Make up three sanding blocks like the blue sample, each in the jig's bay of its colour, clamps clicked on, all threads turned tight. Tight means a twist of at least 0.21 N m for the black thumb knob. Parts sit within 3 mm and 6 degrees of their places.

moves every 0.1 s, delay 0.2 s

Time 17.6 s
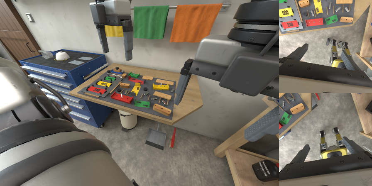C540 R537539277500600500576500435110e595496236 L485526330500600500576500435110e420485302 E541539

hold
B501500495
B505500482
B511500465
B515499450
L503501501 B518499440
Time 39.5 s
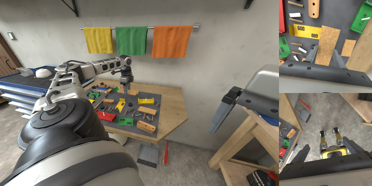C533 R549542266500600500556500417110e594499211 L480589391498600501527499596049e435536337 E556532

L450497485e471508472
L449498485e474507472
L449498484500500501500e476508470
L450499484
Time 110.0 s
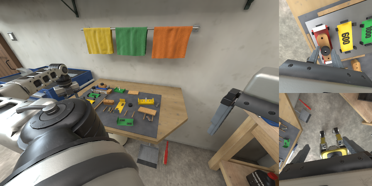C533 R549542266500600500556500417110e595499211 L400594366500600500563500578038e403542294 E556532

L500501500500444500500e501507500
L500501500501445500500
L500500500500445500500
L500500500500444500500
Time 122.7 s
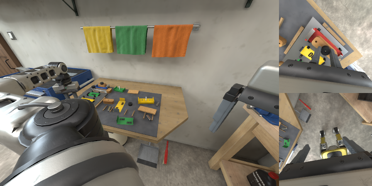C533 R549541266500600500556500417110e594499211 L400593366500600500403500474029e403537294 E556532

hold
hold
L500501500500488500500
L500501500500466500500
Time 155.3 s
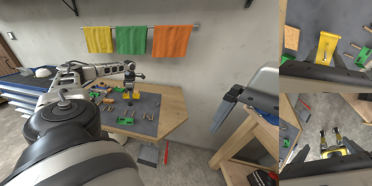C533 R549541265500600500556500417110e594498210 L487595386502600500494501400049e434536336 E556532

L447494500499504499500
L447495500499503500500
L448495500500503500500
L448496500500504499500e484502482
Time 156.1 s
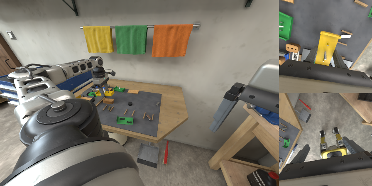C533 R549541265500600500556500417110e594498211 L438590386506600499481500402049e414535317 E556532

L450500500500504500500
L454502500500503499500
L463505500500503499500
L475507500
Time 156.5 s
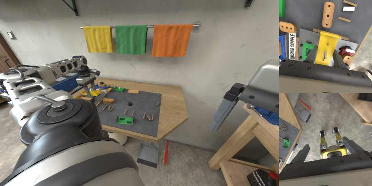C533 R549541265500600500556500417110e594498211 L416590386507600498476500403049e413535315 E556532

L487506500
L496505500
L500503500
hold
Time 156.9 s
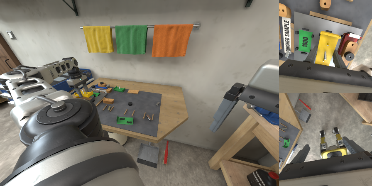C533 R549541265500600500556500417110e594498210 L407592386508600498474500404049e413535316 E556532

L500501500
hold
hold
hold
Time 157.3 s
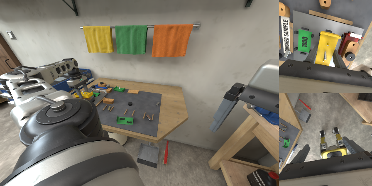C533 R549541265500600500556500417110e594498211 L406593386507600498474500404049e413536316 E556532

L500503500
L500507500
L499508501500499501500
L499506501
L499504500500500500500
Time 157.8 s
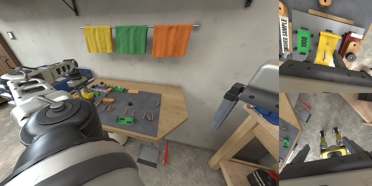C533 R549541265500600500556500417110e594498211 L406595386507600498474500404049e413536316 E556532

L498503500
L498504500501500501500
L500505500501500502500
L500506500501500503500
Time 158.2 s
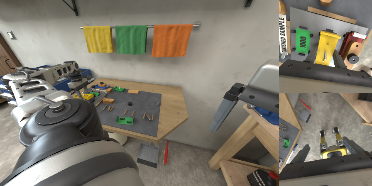C533 R549541265500600500556500417110e594498211 L406597387507600498474500403049e413537316 E556532

L501508500501500504500
L500509500501500504500
L500507500
L500504500
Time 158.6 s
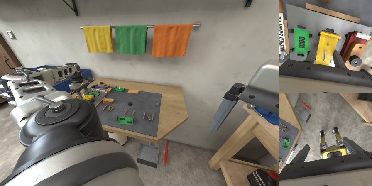C533 R549541265500600500556500417110e594498211 L406600387502600500474500403049e413537315 E556532

hold
hold
L500501500500500500510
L500501500500500500509
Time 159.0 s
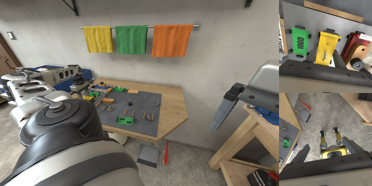C533 R549541265500600500556500417110e594498211 L406602387500600500474500403049e413537315 E556532

hold
hold
L500498500
L500490500
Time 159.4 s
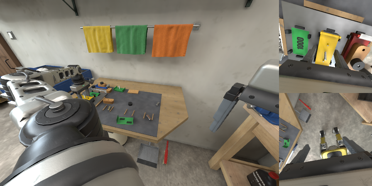C533 R549541265500600500556500417110e594498211 L406602387500600500474500403058e413537315 E556532

L500480500
L500470499
L502466499
L511474499499497500500
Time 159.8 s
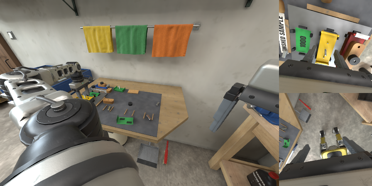C533 R549541265500600500556500417110e594498211 L406596387500600501474501403058e412536315 E556532

L523485499499494500500e499501497
L537492498500490500500e499501498
L547496497500487500500e500499500
L551498496500486500500e502501504
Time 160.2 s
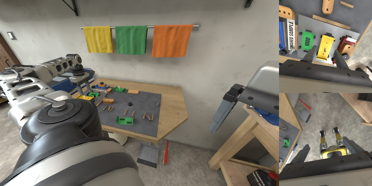C533 R549541265500600500556500417110e594499211 L413587386500600500481500402058e412534314 E556532

L552498496500485499500
L552500496500485499500
L552501496500485500500
L552501496499485500500
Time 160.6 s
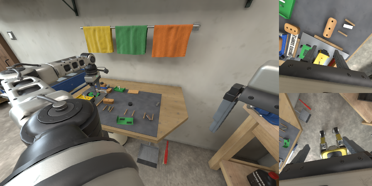C533 R549541265500600500556500417110e594498211 L435585384500600500502500400058e413534315 E556532

L552501496499485499500
L552502496500485499500
L552503496500486500500
L552503496500486500500
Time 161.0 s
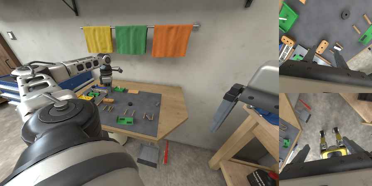C533 R549541265500600500556500417110e594498211 L458586382500600500524500403058e417533321 E556532

L552503496500485500500
L552504497500485500500
L552504496500485500500
L552504496500485499500
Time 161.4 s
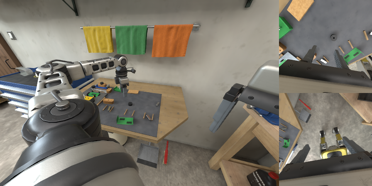C533 R549541265500600500556500417110e594498211 L483587381499600500547500412058e429535333 E556532

L551504496500486499500
L551505497500486500500
L552506497500485500500
L552507496500485500500
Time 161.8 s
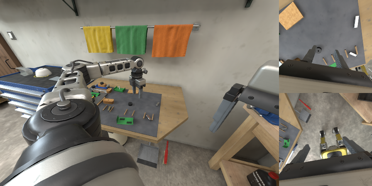C533 R549541265500600500556500417110e594498211 L506589379500600500565500424058e444537342 E556532

L550508496500486500500e540503512
L546509496501487499500e538501509
L540509497501489499500
L529510498500492500500
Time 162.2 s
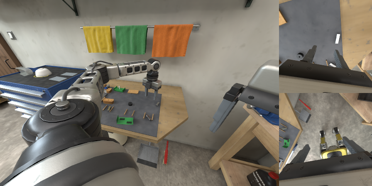C533 R549541265500600500556500417110e594498211 L525592377499600500578500438058e458539346 E556532

L518509499500495500500
L508507500
L502505500
hold
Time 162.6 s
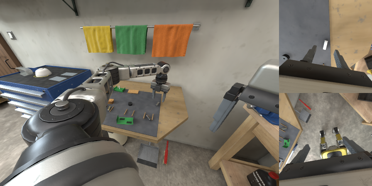C533 R549541265500600500556500417110e594498211 L537596376500600500584500446058e470540348 E556532

L500501500
hold
L499500500
hold
hold
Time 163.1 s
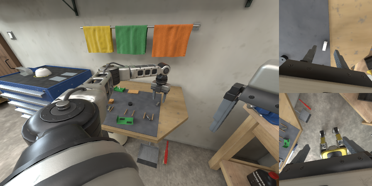C533 R549541265500600500556500417110e594498211 L537597376500600500584500446058e470541348 E556532

hold
L500505501500499500465
L500511503500498500500
L500514503500498500500
L500515501
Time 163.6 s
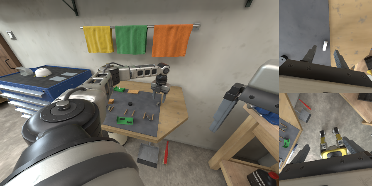C533 R549541265500600500556500417110e594498211 L537599377500600500585500447031e471541348 E556532

L499513500
L500510500
L500507501
L500504500
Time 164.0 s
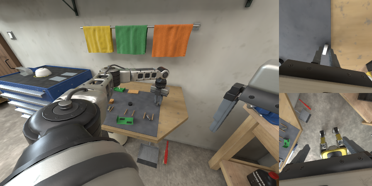C533 R549541265500600500556500417110e594498211 L537604377500600500586500448023e471543348 E556532

hold
hold
hold
L500500501500500500477
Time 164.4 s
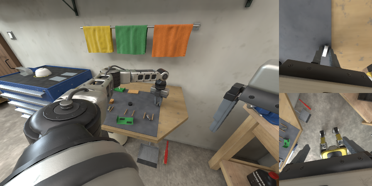C533 R549541265500600500556500417110e594498211 L537606377500600500586500448023e471544348 E556532

hold
L500500500
hold
L500496500
L500490500
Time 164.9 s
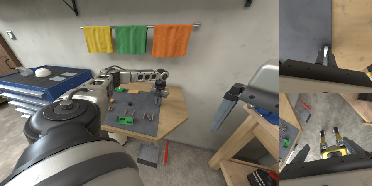C533 R549541265500600500556500417110e594498211 L537606377500600500586500448011e471544348 E556532

L495485500
L485485500500499500500
L472486501500498500500
L459487502500497500500
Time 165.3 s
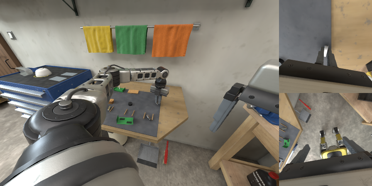C533 R549541265500600500556500417110e594498211 L535601377500600500586500448011e468542348 E556532

L452489502499496500500
L450490502499496500500
L450492502500497500500
L449493502500497501500
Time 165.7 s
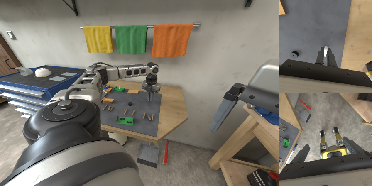C533 R549541265500600500556500417110e594498211 L520597378500600500588500452011e455540346 E556532

L449493502499497501500
L450493502500497500500
L450494503500496500500
L449495502500496500500e470496479
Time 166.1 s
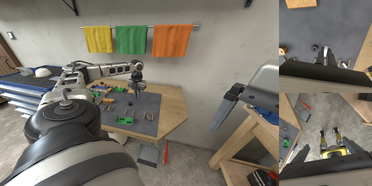C533 R549541265500600500556500417110e594498211 L497593379500600500590500456011e438536339 E556532

L449496502500497500500
L449496502500497500500
L449496503500496501500
L449496503500496500500
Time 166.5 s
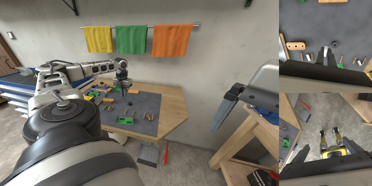C533 R549541265500600500556500417110e594498211 L475591380500600500592500461011e424534329 E556532

L449497502500497500500
L449498502500497501500e486500482
L449499502500496501500
L449500503500496500500
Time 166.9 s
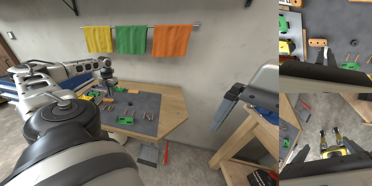C533 R549541265500600500556500417110e594498211 L453589381500600500594500466011e416532319 E556532

L451501503500497500500
L456502502500497500500
L465504501
L477507501500498501500
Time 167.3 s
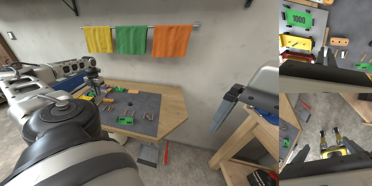C533 R549541265500600500556500417110e594498211 L431590382500600500596500471011e411532313 E556532

L488507501
L496505500
L499503500
hold
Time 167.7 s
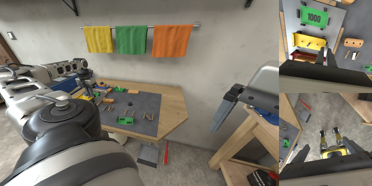C533 R549541265500600500556500417110e594498211 L420592383500600500596500474011e410532311 E556532

hold
hold
L501500500
hold
hold
